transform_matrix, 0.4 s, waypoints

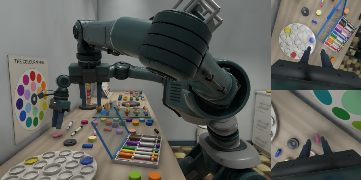R 645 -69 58, 13 17 -98, 75 -66 -1, 34. L 420 183 221, 3 -24 -97, -99 -17 1, 34. Base. Camera 289 728 331, -1 -99 -13, -100 1 1
right matrix: 0.650 0.749 0.129 0.645 0.730 -0.663 0.166 -0.069 0.210 -0.014 -0.978 0.058; gripper: 0.034
left matrix: 0.162 -0.986 0.031 0.420 -0.957 -0.165 -0.238 0.183 0.240 0.008 -0.971 0.221; gripper: 0.034
base: 0.000 0.000 0.000

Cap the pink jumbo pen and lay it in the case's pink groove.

right matrix: 0.633 0.750 0.192 0.647 0.713 -0.662 0.233 -0.072 0.302 -0.011 -0.953 0.015
left matrix: 0.162 -0.986 0.031 0.420 -0.957 -0.165 -0.238 0.183 0.240 0.009 -0.971 0.221
